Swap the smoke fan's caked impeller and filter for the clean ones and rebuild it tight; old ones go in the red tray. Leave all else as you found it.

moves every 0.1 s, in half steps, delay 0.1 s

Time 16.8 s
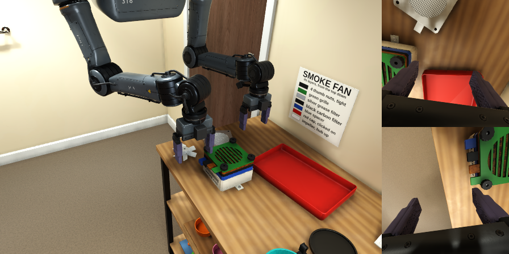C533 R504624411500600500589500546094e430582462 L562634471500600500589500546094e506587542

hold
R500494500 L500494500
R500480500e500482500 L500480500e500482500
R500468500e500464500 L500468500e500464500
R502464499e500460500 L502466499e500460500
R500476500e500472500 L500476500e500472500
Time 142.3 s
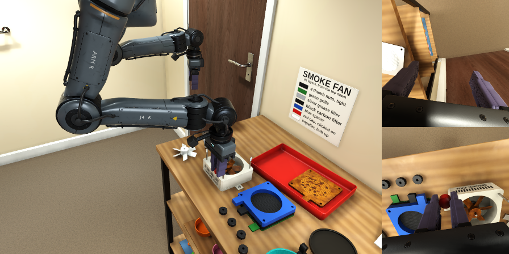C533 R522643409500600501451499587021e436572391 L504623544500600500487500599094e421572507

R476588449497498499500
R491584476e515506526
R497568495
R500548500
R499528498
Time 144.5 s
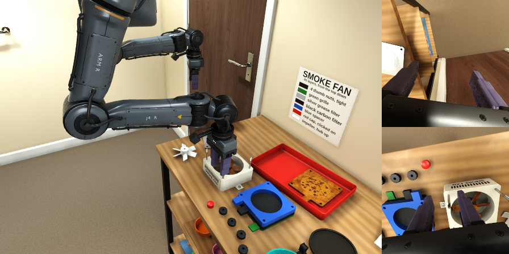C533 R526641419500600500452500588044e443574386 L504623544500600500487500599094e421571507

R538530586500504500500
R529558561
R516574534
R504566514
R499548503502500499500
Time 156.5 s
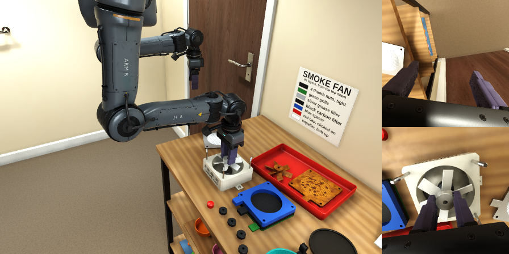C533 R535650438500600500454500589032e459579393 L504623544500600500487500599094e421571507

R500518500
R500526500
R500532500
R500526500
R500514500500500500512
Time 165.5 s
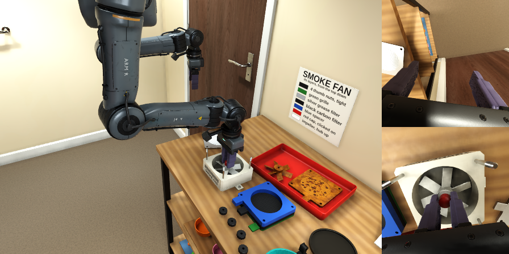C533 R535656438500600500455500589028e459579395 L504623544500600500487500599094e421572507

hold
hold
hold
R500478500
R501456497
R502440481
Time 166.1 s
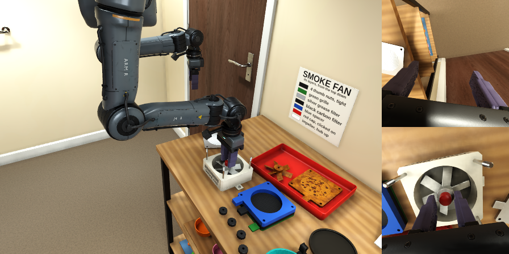C533 R535652438500600501455500589034e458579394 L504623544500600500487500599094e421572507

R502436462
R504456434
R506480409
R506494395
R506504395
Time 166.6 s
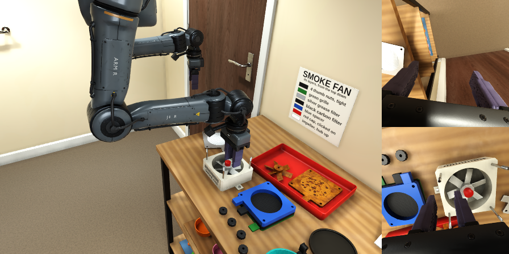C533 R536641421500600501455499589034e452578391 L504623544500600500487500599094e421572507

R507522402
R506542415
R504548443
R502544472
R500528491
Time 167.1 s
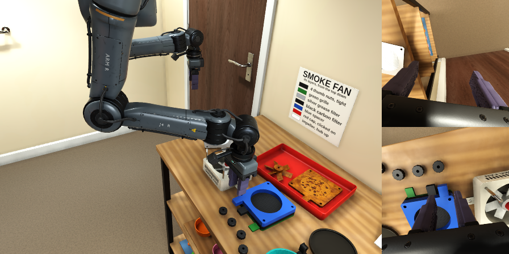C533 R537649400500600501455499589034e448577400 L504623544500600500487500599094e421572507

hold
hold
hold
R502518499
R502536499
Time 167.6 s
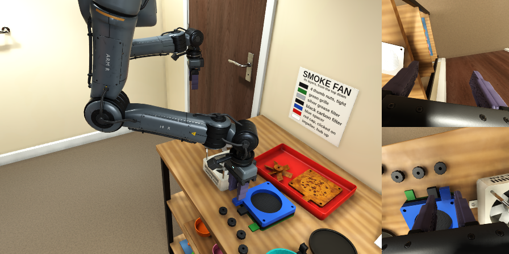C533 R537652399500600500455500589034e449577400 L504623544500600500487500599094e421572507

R503542501
R500542500
R500530500e508502507
R500516500e505500506
Re503500501
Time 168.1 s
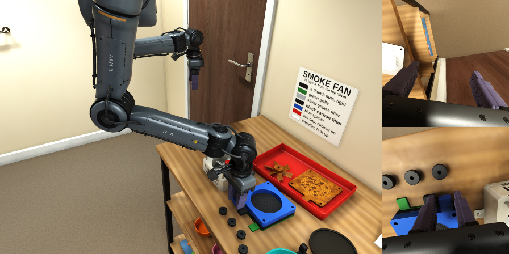C533 R538662399500600501455499589034e452578402 L504623544500600500487500599094e421572507

hold
hold
hold
R500500500500500500466
hold
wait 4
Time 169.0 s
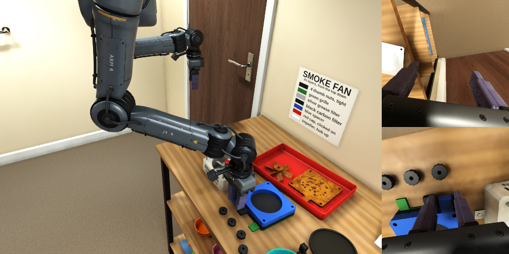C533 R538662399500600500455500589027e452578402 L504623544500600500487500599094e421572507

hold
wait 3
R500474500
R499446503
R494424510
R484414523
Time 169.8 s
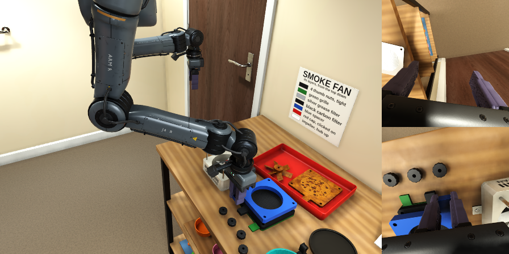C533 R538658399500600500455500589021e450578401 L504623544500600500487500599094e421572507

R467422551
R449442579
R436470594
R435492597
R436500599
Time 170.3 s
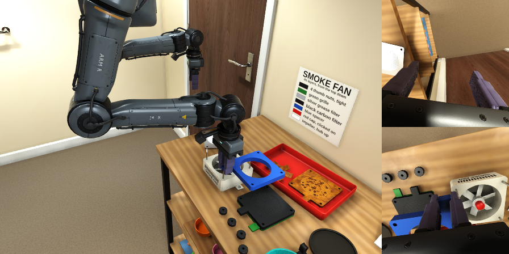C533 R527639415500600500455500589021e441574388 L504623544500600500487500599094e421572507

R437502596
R446502578
R462502556
R481500531
R494500512500500500500
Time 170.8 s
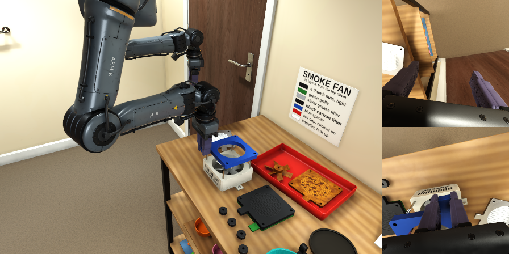C533 R512639437500600500455500589021e449573374 L504623544500600500487500599094e421572507

hold
hold
R500508500
R500514500
R500514500
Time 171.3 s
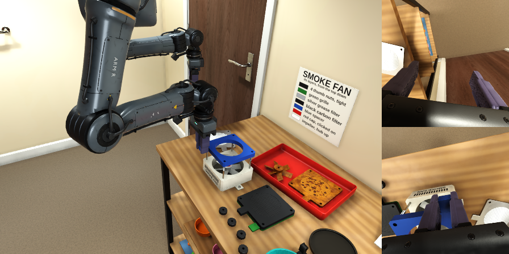C533 R511640439500600500455500589021e450574374 L504623544500600500487500599094e421572507

R502510499
R502506499
hold
hold
R500522500
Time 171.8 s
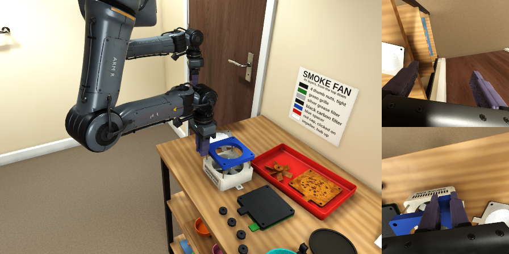C533 R511642439500600500455500589021e449574375 L504623544500600500487500599094e421572507

R500544500
R500548500
R500542500
R500530500
R498516501500500500512
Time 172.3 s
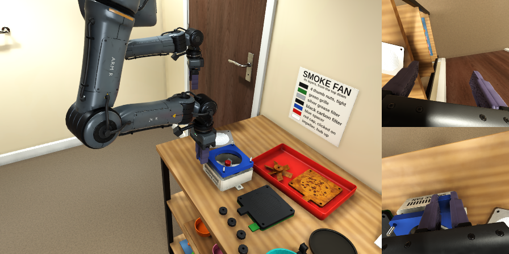C533 R511652439500600500455500589021e447574380 L504623544500600500487500599094e421572507

R502506499
hold
hold
hold
hold
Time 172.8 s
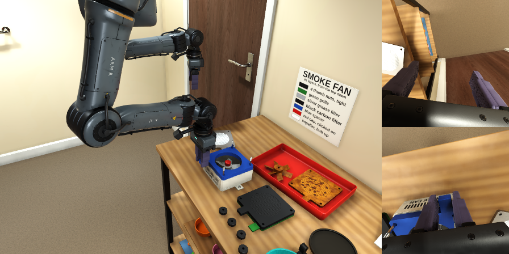C533 R511654439500600500455500589028e447575381 L504623544500600500487500599094e421571507

hold
hold
R500474500
R503446496
R517430474
R533430449
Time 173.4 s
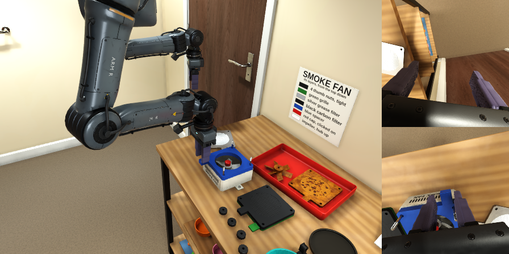C533 R512648438500600500455500589033e448574378 L504623544500600500487500599094e421572507

R550454423
R560482407
R563500399
R566514396
R568544395
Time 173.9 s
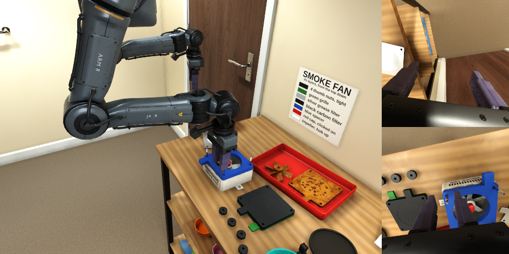C533 R527639414499600501455499589033e440573387 L504623544500600500487500599094e421572507

R564572401
R553576420
R540564439
R522536467
R506512490
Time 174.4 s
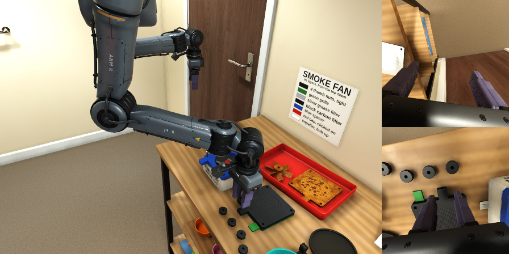C533 R540654393499600501455499589033e452578402 L504623544500600500487500599094e421571507

hold
hold
R502514499
R500530500e508502507
R500538500e511502508
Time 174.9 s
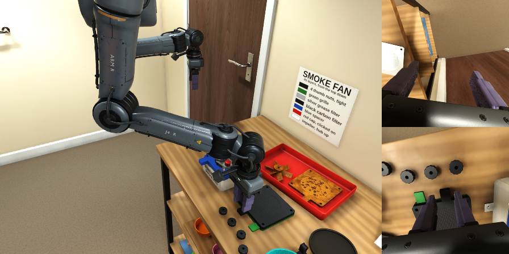C533 R541658392500600500455500589033e454578402 L504623544500600500487500599094e421572507

R500540500e512502506
R500530500
R500516500
R500506500
hold
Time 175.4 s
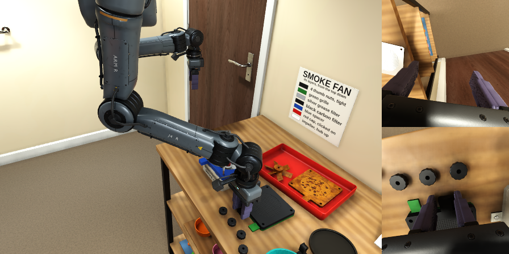C533 R541666392500600500455500589033e457579403 L504623544500600500487500599094e421572507

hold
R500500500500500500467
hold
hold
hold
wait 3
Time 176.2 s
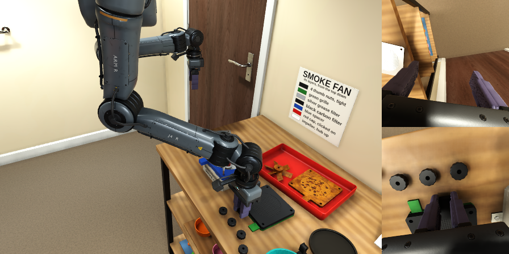C533 R541666392500600500455500589021e457579403 L504623544500600500487500599094e421572507

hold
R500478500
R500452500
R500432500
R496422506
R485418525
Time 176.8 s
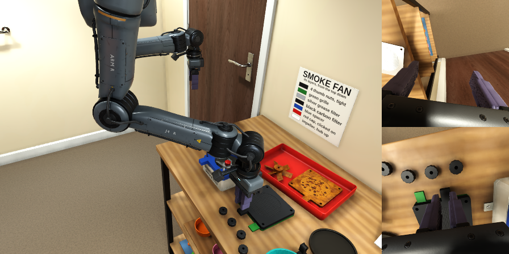C533 R541654392500600500455500589011e454578402 L504623544500600500487500599094e421572507

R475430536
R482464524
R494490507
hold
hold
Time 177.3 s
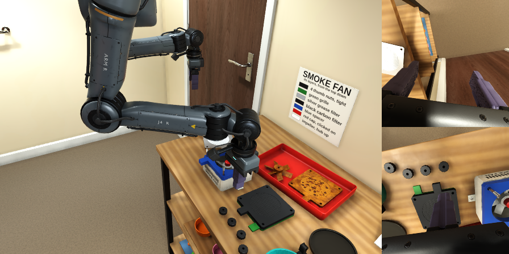C533 R537642397500600500455500589000e447577399 L504623544500600500487500599094e421572507

R512526483500500500533
R522552467
R518562474
R509556487
R502534495
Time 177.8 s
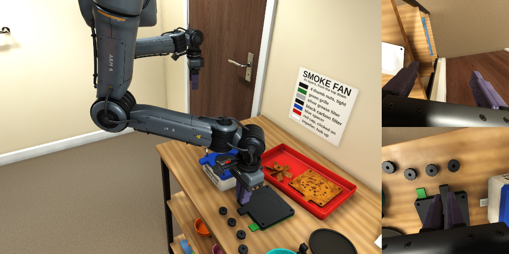C533 R541653393500600500455500589019e452578402 L504623544500600500487500599094e421572507

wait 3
R500500500
hold
hold
R500514500
R500528500
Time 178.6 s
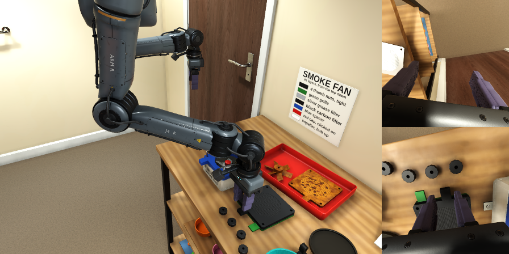C533 R541656392500600500455500589033e454578402 L504623544500600500487500599094e421572507

R500538500
R500540500
R500530500
R500516500
R500506500
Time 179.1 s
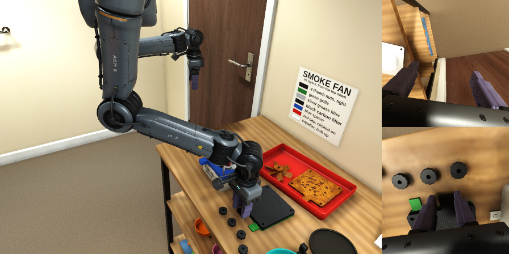C533 R541665392500600500455500589033e456579403 L504623544500600500487500599094e421572507

R500502500
hold
hold
R502500499500500500467
hold
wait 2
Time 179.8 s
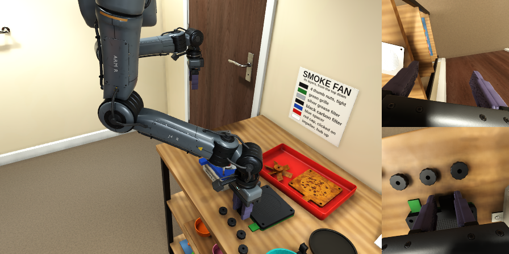C533 R541666392500600500455500589033e457579403 L504623544500600500487500599094e421572507

hold
hold
hold
hold
R500476500
R500452500
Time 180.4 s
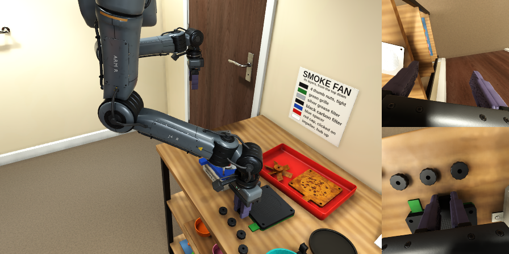C533 R541665392500600500455500589021e457579403 L504623544500600500487500599094e421572507

R500434500
R496420506
R485416525
R470424545
R455448568
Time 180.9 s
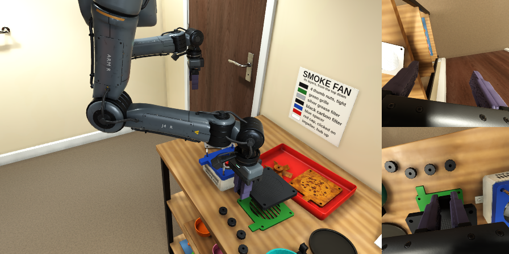C533 R540647394500600500455500589021e450578400 L504623544500600500487500599094e421572507

R446472581
R442490587
R443498589
R443502589
R445502586
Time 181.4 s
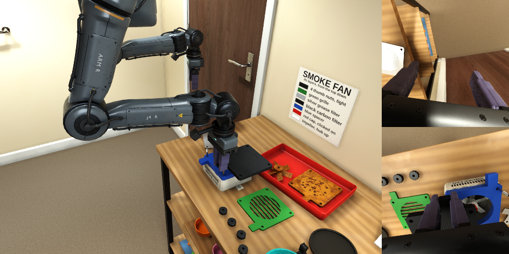C533 R523639418500600499455500589021e441573386 L504623544500600500487500599094e421572507

R456500570
R470500549
R486500527
R497500508
hold
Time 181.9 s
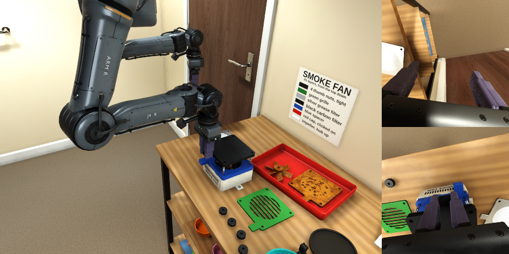C533 R514639432500600500455500589021e445573376 L504623544500600500487500599094e421572507

hold
R500508500
R500514500
R500514500
R502512499
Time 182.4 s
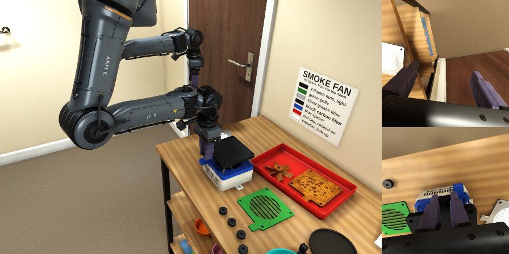C533 R514641432499600500455500589021e445573377 L504623544500600500487500599094e421572507

hold
hold
hold
R500510500
R500520500
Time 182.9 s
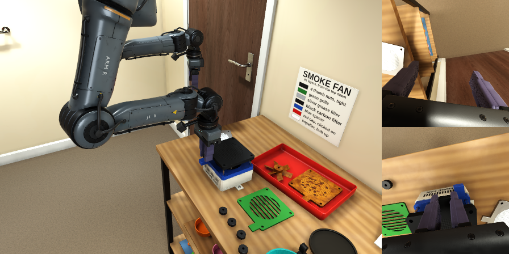C533 R515643432500600500455500589021e444573377 L504623544500600500487500599094e421572507

R500530500
R500532500501500497500
R500526500
R500516500500500500512
hold
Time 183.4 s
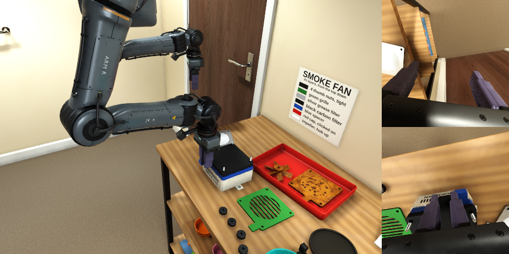C533 R514650432500600500455500589021e443573380 L504623544500600500487500599094e421572507

hold
hold
hold
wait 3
R500480500
R500458500500498500500
